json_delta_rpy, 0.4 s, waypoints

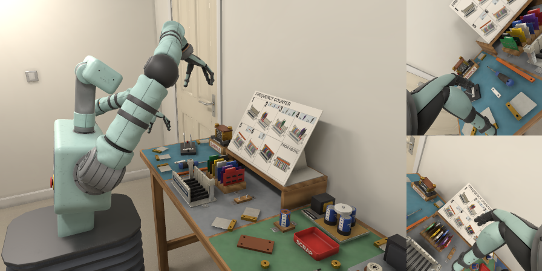R 477 38 454, 0 -1 -100, 100 0 0, 81, tips 13 -10 103, 18 89 104, 3 90 105. L 405 359 188, -1 1 -100, -100 -2 1, 81, tips 13 10 103, 18 -89 104, 3 -90 105. Base. Camera 13 -1033 658, 39 86 -33, 91 -42 -2

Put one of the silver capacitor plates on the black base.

{"right": {"position": {"x": -0.4, "y": 0.1, "z": 1.0}, "rotation": {"roll": 0.0, "pitch": -0.1, "yaw": 0.0}}, "left": {"position": {"x": 4.6, "y": -17.3, "z": -22.9}, "rotation": {"roll": -0.5, "pitch": -0.6, "yaw": -2.3}}, "base": {"forward": 0.1, "left": 0.0, "turn_left": 0.0}}
